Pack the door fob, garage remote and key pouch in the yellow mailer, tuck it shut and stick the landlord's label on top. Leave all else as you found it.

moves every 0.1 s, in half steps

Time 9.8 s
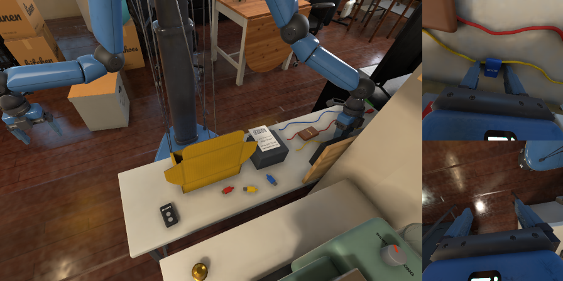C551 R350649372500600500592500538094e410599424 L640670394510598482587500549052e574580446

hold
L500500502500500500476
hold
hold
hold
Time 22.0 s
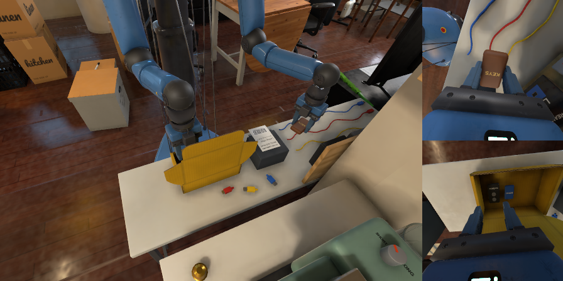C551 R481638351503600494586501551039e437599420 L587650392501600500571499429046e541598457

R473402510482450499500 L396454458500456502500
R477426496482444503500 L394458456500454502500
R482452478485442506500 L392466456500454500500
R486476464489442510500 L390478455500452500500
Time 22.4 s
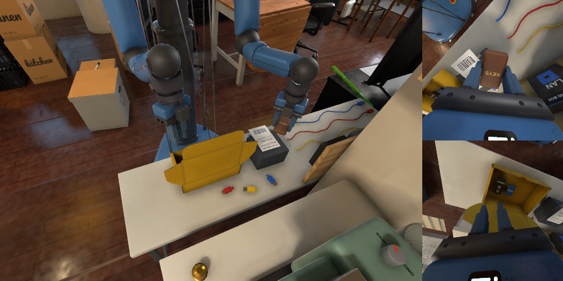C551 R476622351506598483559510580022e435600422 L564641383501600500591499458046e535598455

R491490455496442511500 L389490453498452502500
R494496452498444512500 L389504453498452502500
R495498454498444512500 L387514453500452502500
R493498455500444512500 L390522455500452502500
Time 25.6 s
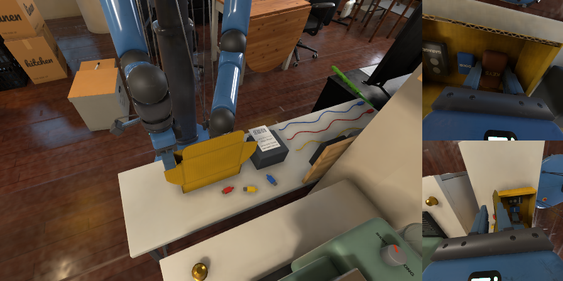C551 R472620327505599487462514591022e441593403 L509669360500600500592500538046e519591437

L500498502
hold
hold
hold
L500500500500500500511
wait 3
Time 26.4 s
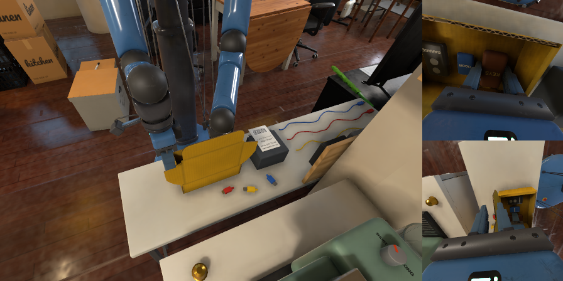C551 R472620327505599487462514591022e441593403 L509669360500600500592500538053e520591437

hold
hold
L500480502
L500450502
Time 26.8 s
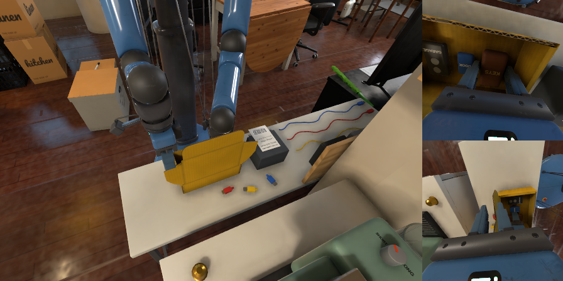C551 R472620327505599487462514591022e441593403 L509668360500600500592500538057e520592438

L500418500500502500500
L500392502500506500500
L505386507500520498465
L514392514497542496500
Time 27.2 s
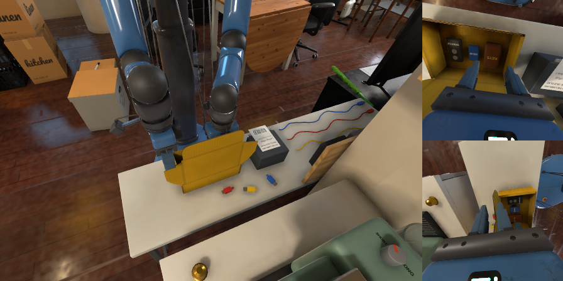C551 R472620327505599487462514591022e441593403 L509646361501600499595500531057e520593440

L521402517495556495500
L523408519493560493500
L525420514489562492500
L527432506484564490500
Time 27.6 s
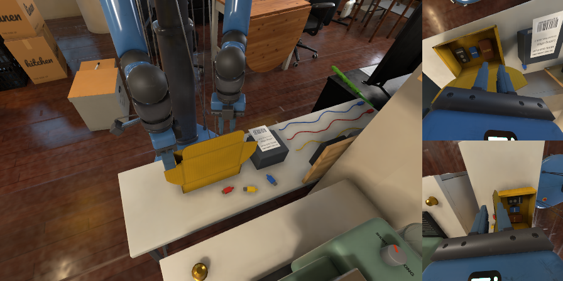C551 R472620327505599487462514591022e441593403 L514626364503600491599496487022e521595444

L530448495486564488500
L534464486490562487500
L537480480498562486500
L542494471506562487500
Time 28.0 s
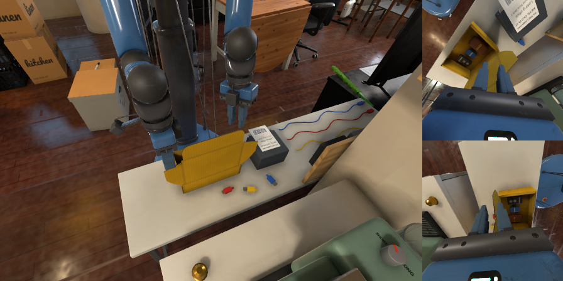C551 R472620328505599487462514591022e441593403 L522617362505598481581485443022e523595444

L543504467510560488500
L545510465511558490500
L539512467509552493500
L528508475505540495500
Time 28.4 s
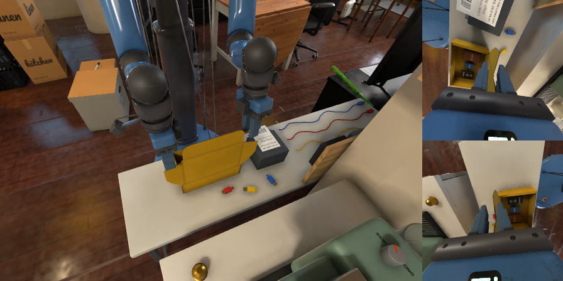C551 R472620327505599487462514591022e441593403 L531619354505599487548486413022e526591436

L516504485502524498500
L505500495500510498500
hold
L500500500
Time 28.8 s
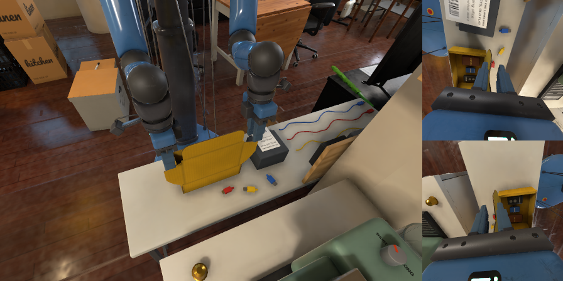C551 R472620327505599487462514591022e441593403 L533620352505599487537486408022e527590434

hold
R500512500504500501500 L500512500504498501500
R502532500513500504500 L498532502511498506500
R504544499515498508497 L500544502515498508497
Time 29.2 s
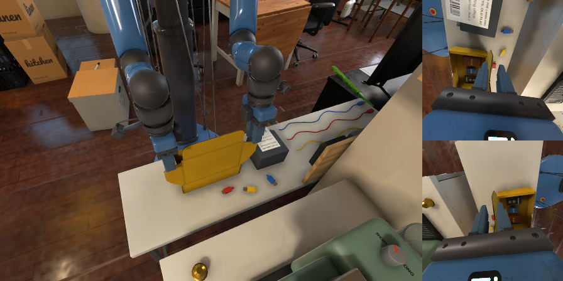C551 R472622328504599490462511592022e441593401 L533622352504599490538489408022e528590433

R504544497515498508500 L500542500517498505500
R504530499511500504500 L498528500513498504500
L498512502
R498500502500500500497 L500502502500500500497
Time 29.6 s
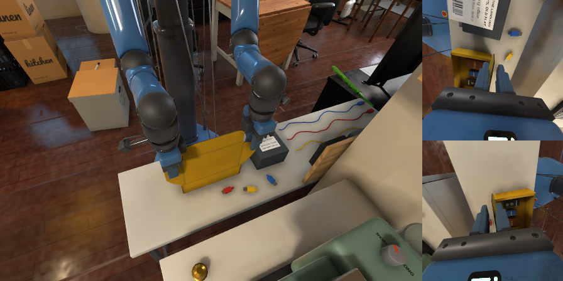C551 R473630327500600500461500592019e443591399 L533630352500600500540500408019e528588431

R498498502
R500500502500500500497 L498498502498500500497
hold
R500500500500500500497 L500500500500500500497
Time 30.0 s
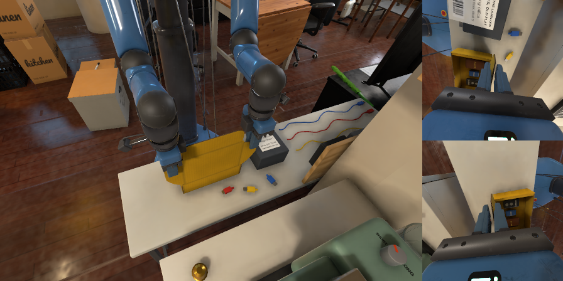C551 R473630327500600500461500592013e443591399 L533630353500600499539499408013e528588431

hold
R500498500500500500497 L500498500500500500497
hold
R500500500500500500497 L500498500500500500497
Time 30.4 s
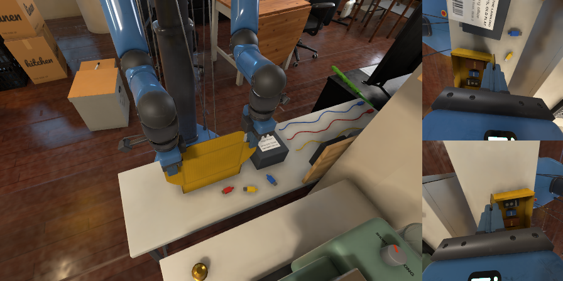C551 R473630327500600500461500592005e443591398 L533630353500600500539500408004e528588431

L500500500
hold
R498500502500508500500 L500500502500494500500
R499500504500520500500 L499500504500480500500
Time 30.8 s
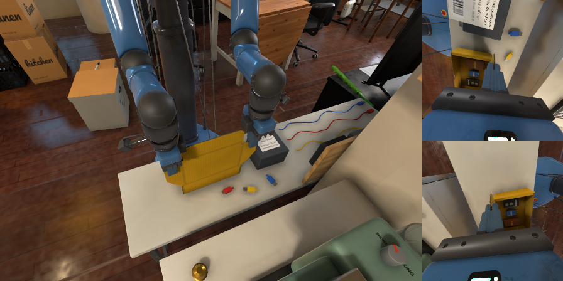C551 R473630327500600500463500593002e443591399 L533630353500600500541500409002e528588431

R497500509500534500507 L495500509500466500507
R498500512500546500500 L494500511500454500500
R499500516500550500500 L492500511500448500500
R499500516500552500500 L490500512500448500500
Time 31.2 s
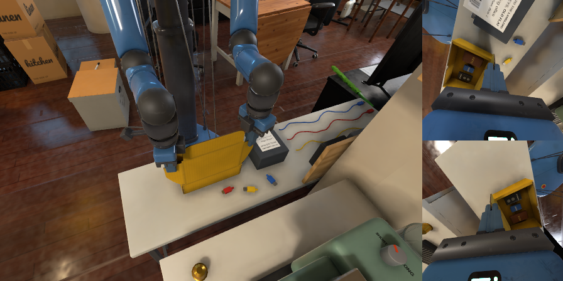C551 R473630330500600500494500600002e442592401 L532630355500600500568500427002e528589433

R501500516500554500500 L487500510500448500500
R503500516500554500500 L487500508500446500500
R505500517500552498500 L485500508498446500500
R505502517498552498500 L485502510496448501500
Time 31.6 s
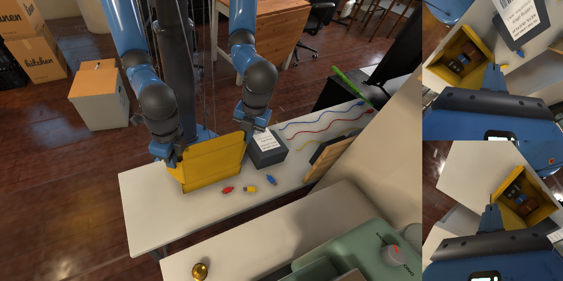C551 R473630333500600499534501594002e441594404 L529630357501600499592499460002e527590435

R505502517497552496500 L483502509496448501500
R505502519495552497500 L483502509494448499500
R507502519495552495500 L483502509492448499500
R507504519493552493500 L481504509490448500500
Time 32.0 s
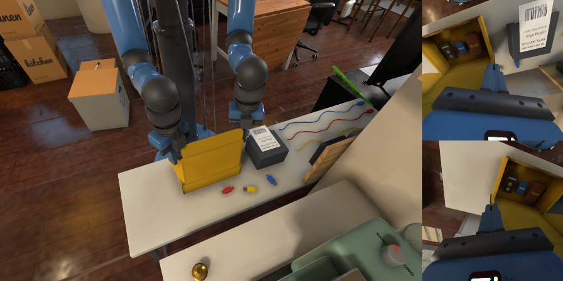C551 R474630337502600494568503573002e440596409 L525630359503600494600497499002e525593439

R507506521490550489500 L479506509486450500500
R506508523486548486500 L480508511482452499500
R502514528479542483500 L478514518473458496500
R497520533470532478500 L478520526463468494500
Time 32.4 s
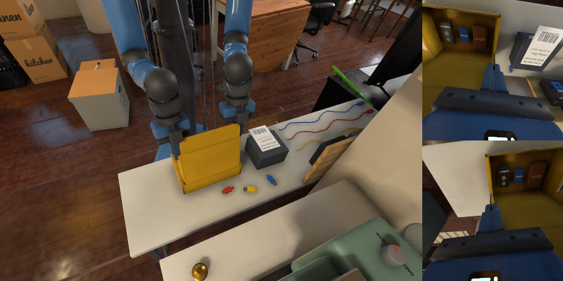C551 R475632342508598480590501543003e435600421 L521632361509598481594499535002e523597449

R491528536462520476500 L480526529456480489500
R489532534456508477500 L483530531453492485500
R489536530454502479500 L487534530452498481500
R488540526452500479500 L488538526452498479500
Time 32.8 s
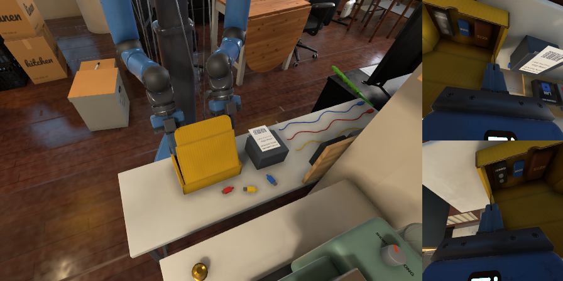C551 R473638349521583449594497535003e420601447 L517639368522583449590503544002e524601474

R489536522457500483500 L491536520457500483500
R492530515467500485500 L494528515468502487500
R497520509480498491500 L497518509480500491500
L498508502491500497500
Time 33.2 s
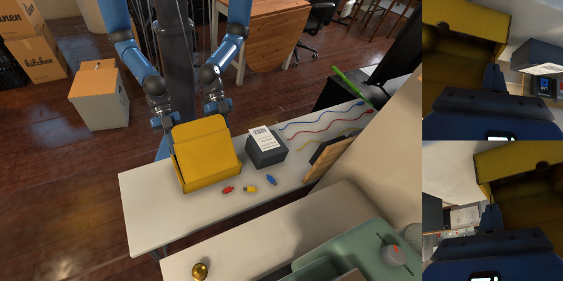C551 R472644353530565430593496536002e411597461 L516645372530565430590504542002e529601486

R500504500
R500502500500500500500
hold
hold
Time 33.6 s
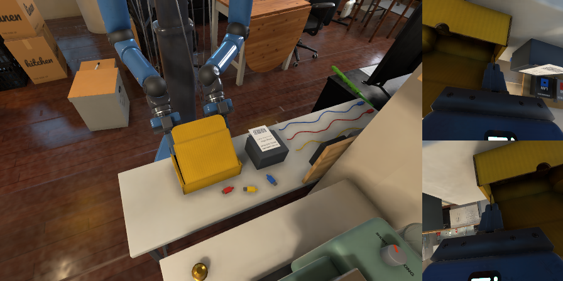C551 R472645353530564430593496536002e411597461 L516645372530565430591504542002e529601487

L500498500500500500516
hold
hold
hold
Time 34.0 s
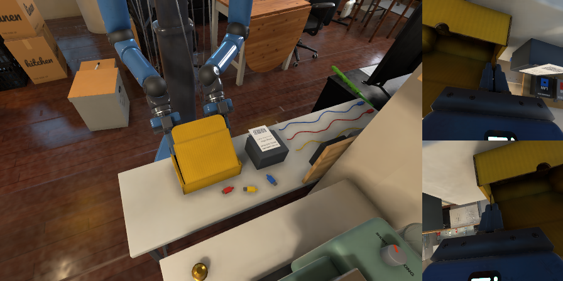C551 R472645353530564430593496536002e411597461 L516645372530564430591504542015e529601487

hold
hold
L494490513
L487470532
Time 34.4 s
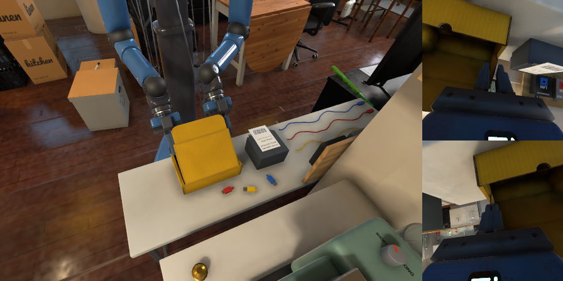C551 R472645353530564429593496536002e411597461 L515643374530565430591504542018e529601487

L480450550507510495500
L473432561518524487500
L472428551528536483540
L474438526531542481540
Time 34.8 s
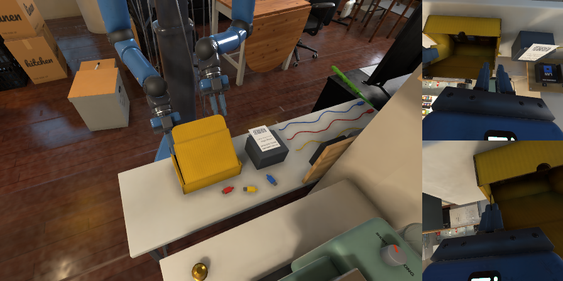C551 R472645353530564429593496536002e411597461 L509629385522572435597490522018e533600493

L475454496533546481540
L475468468535546480540
L476472453535544480540
L476474451535544480540
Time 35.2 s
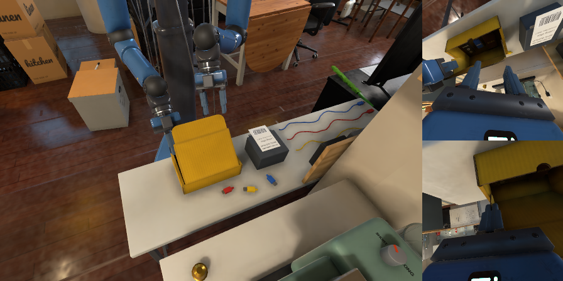C551 R472645353530564430593496536002e411597461 L504621378514585449595475484058e526602479

L477474455533546481529
L479474457531544481500
L484480462528538483500
L489494469520528487500
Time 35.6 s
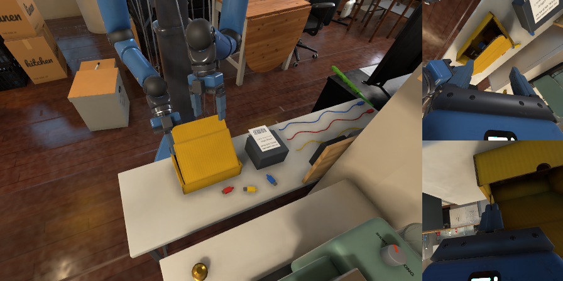C551 R472645353530564429593496536002e411597461 L499617369513593466581470449080e518599458

L496510476513516492500
L501522484
L503520493
L502510498
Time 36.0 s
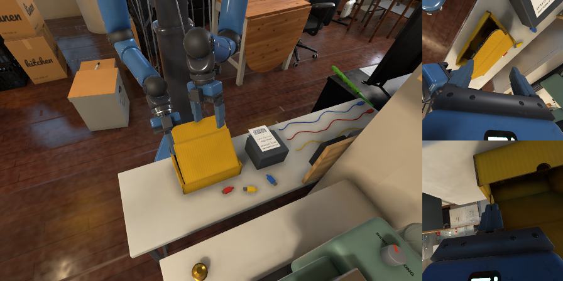C551 R472645353530564429593496536002e411597461 L499620366513594469578471445080e516597453

L500502500
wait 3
R500500500500500500516
hold
hold
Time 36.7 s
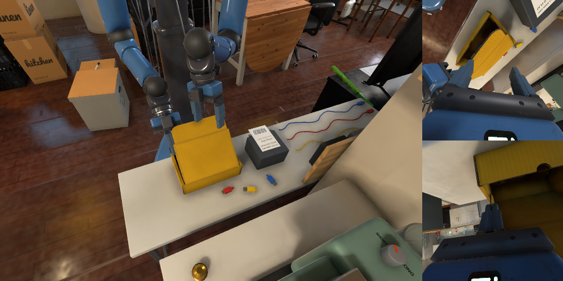C551 R472645353530564429593497536008e411597461 L499621366513594469578471445080e516597453

hold
hold
hold
R499496504
R489478522502500500500
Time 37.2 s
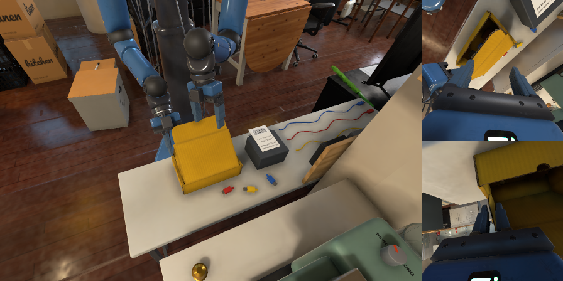C551 R472645353530564429593496536018e410597461 L499621366513594469578471445080e516598453

R473464535
R443468513511500502500
R418480483519498505540
R423494451530496507540
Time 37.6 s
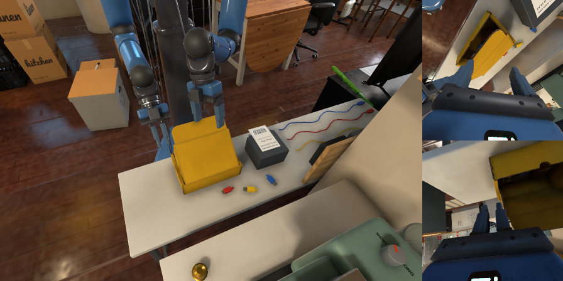C551 R460638356529570435593495536018e414595468 L499620366513594469578470445080e516598453

R442508428542494510540
R476516413548492511540
R512522409553492512540
R531524412553492512539
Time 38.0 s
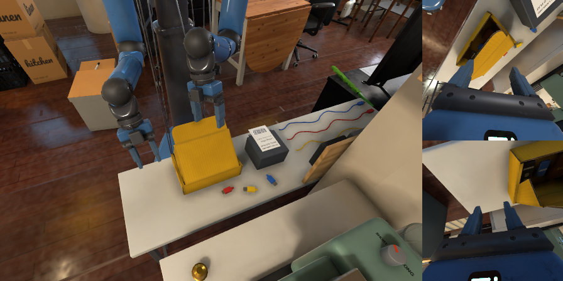C551 R454642339526590465591488539056e426602437 L499620366513594469578471445080e516598453

R534520420551492512500
R533518428546494511500
R533526438536496509500
R536538448525496506500
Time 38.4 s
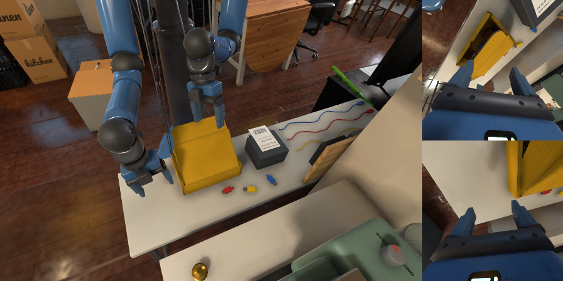C551 R461647322520598499591482538080e433594401 L499621366513594469578471445080e516597453

R536544456517496505500
R530546469509498503500
R524542484
R511524494
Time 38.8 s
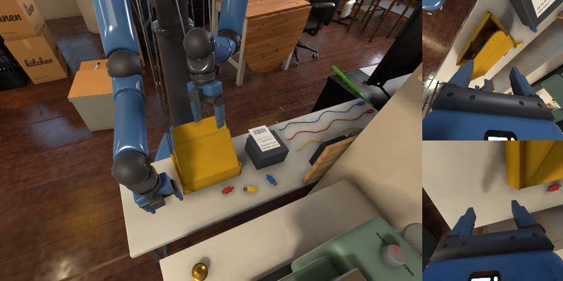C551 R468657315518598508590481539080e439585386 L499621366513594469578471445080e516597453

hold
hold
hold
R524506512
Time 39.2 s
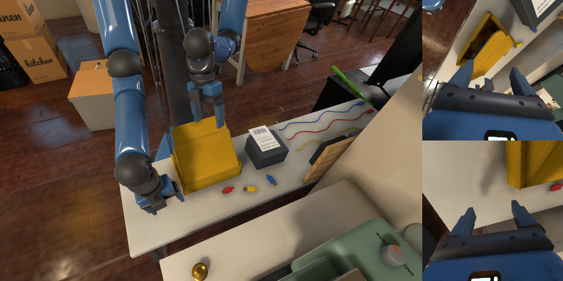C551 R468658315518598508590481538080e439585386 L499621366513594469578471445080e516597453

R553510526500502500500
R575512537
R586512545
R582510546
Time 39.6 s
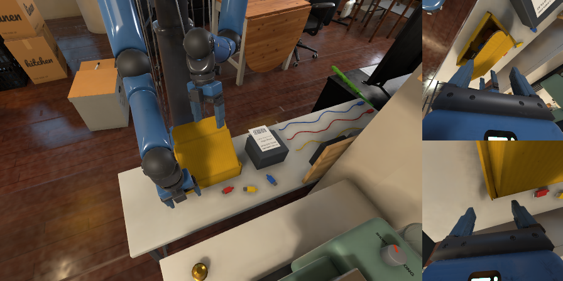C551 R484660322518598508591481538080e444586391 L499621366513594469578471445080e516597453

R571506541
R550502535
R527500530 L500504500498502498500
R511500517 L495516507491502495500
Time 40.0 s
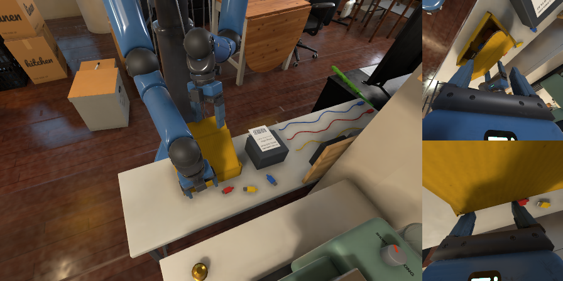C551 R495661330518598507591481538080e448588395 L499621366513594468578470444080e517598454

L492528511485500494500
R500500502 L492532511481500493500
L495530507478500491500
L498532500480500491500
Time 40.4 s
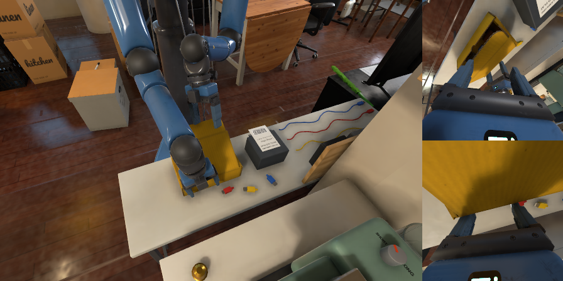C551 R496661330518598506591481538080e448588396 L498626370517589457576460448081e519600464

L501534494483500493500
L504536487483498495500
L505536481485498494500
L507534481489498496500
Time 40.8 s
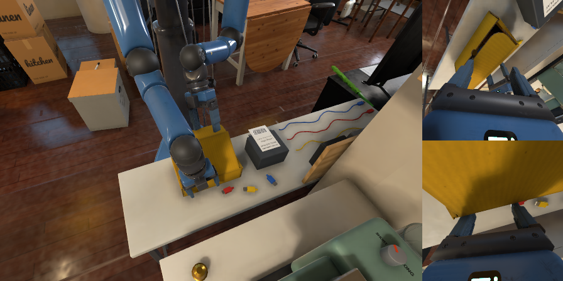C551 R496661330518598506591481537080e448588396 L498634370520584450574453451080e521601469

L505530483
L505530483500498500500
L507528483507498503500
L509526478513498506500
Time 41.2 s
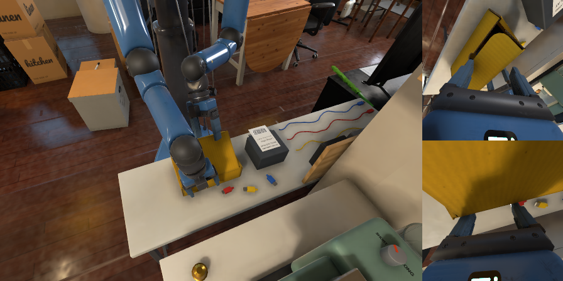C551 R496661330518598507591481537080e448588396 L499640366520585451574454451080e520601467

L508526476515500506500
L509524478517500505500
L507526483517498507500
L505530491515498508500
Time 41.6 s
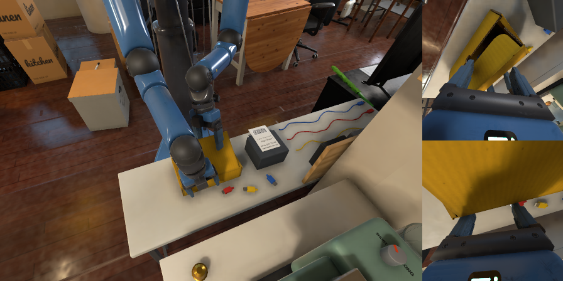C551 R496661331518598507591480537080e448588396 L500646363515592463577466446080e518599459

L500530502513500506500
L497522509513500504500
L496514511511498504500
L497508507
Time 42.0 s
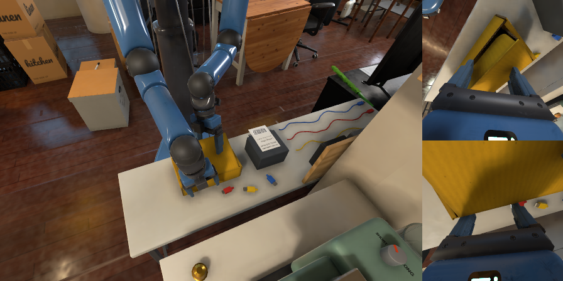C551 R496661331518598507591481538080e448588396 L500650364512595472577473443081e518598456

hold
hold
hold
L499506504509500505513
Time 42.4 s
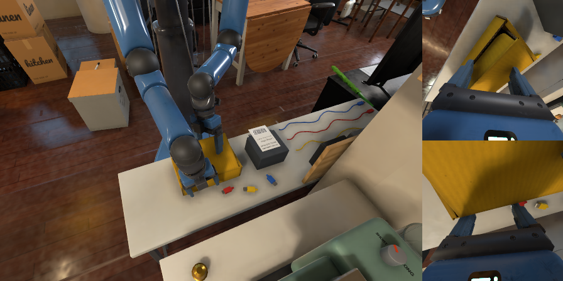C551 R496661331518598507591481538080e448588396 L500650364512595472578473443081e518598456

L499510504515500508500
L499510504520498511500
L499512504522498513500
L498516502524498512500
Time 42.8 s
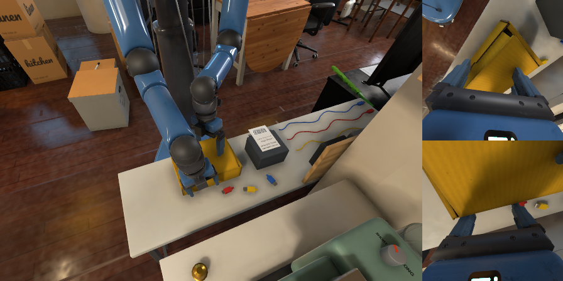C551 R495661331518598507591481538080e448588396 L499652365507599485579486440094e517597450

L500518502524498512500
L500516500518500509500
L500512500511500506500
L500508500507500503500
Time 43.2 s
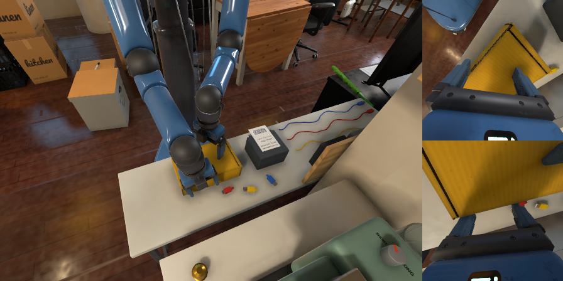C551 R495661331518598507591481538080e448588396 L499655365501600499580499439094e517594444

hold
hold
R500470488 L500472500500498502500
R499438478500500502460 L503444504499494504460
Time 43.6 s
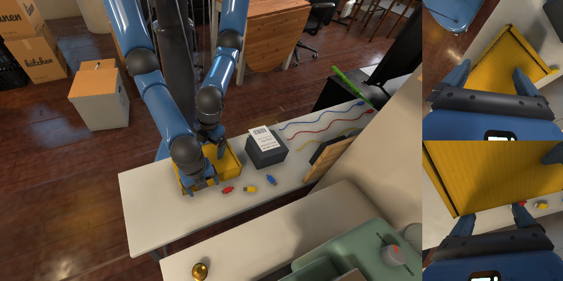C551 R495659330518598507591481538080e448588395 L499653365500600500580499440094e517594444

R485416496497500505460 L512452512494476511460
R468410527491500507460 L522478523487458518460
R451430560486500512500 L527494530483450523500
R442454582482500517460 L527500530481446523460
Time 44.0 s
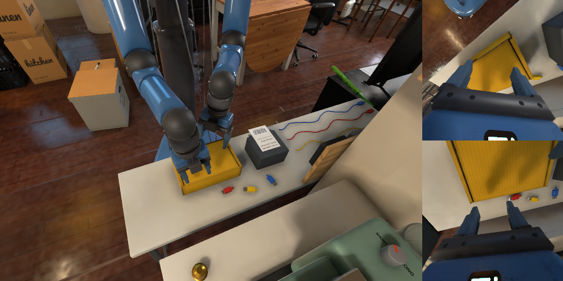C551 R489641334512599501592488538053e444593404 L503646369489599489593506464077e522598454

R449474573484500517460 L529502528481446523465
R461484551490500512472 L528504526483448523500
R480494525 L530504524483448521500
R495500507500500502500 L532504523483448521500
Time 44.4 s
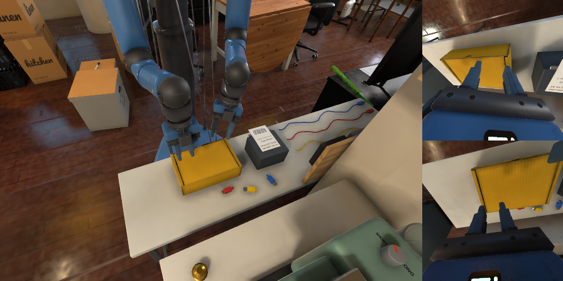C551 R481637346504600492592499539023e438598417 L510647376481593470598521502042e525601472

R500502500 L532504525483448523500
L532504525481448523500
L533502527481448521500
L533500529483446521500
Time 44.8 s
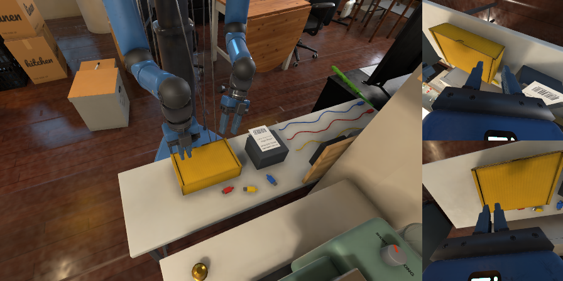C551 R481637346504600492592500539012e438598417 L517647381482584450585540536042e525601491

L535502527483446523500
L536502525481448523500
L537502527481448521500
L537502529483448521500
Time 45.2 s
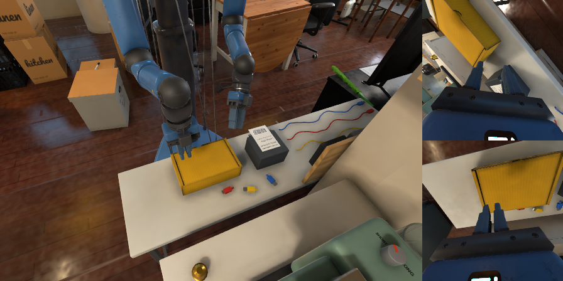C551 R480637346504600492592500539012e438598417 L525648387492574433556559558042e523597506

L537502531483448523500
L537502531483446523500
L537502531483448521500
L537502529483450521500
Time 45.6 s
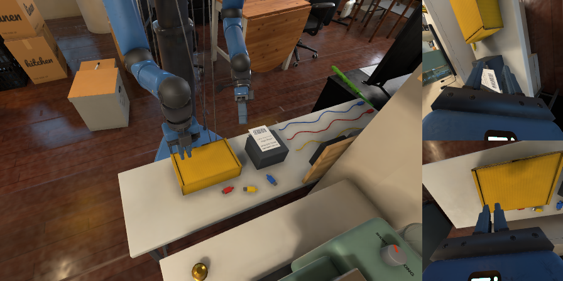C551 R481637346504600492592500539012e438598417 L534648394509565424519574565042e523593516

L537504529483450521500
L537504529483450521500
L530502524487460518500
L523500517490470514500
